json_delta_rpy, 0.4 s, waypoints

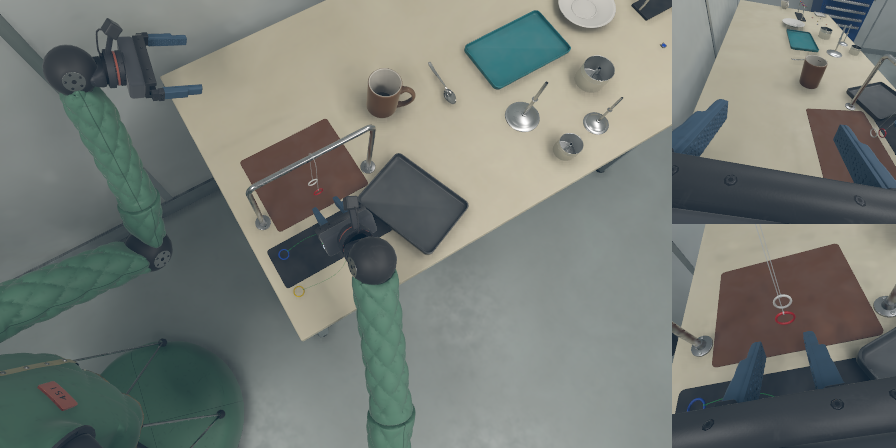R 705 -300 63, 45 68 -58, 84 -55 0, 40. L 804 62 220, 69 -63 -36, -69 -73 -5, 110. Camera 411 -472 994, 28 14 -95, 45 -89 0

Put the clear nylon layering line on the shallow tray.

{"right": {"position": {"x": 29.3, "y": 33.8, "z": -18.5}, "rotation": {"roll": 0.1, "pitch": 0.1, "yaw": -0.3}}, "left": {"position": {"x": 0.0, "y": 0.2, "z": 0.0}, "rotation": {"roll": -0.1, "pitch": -0.1, "yaw": 0.0}}}
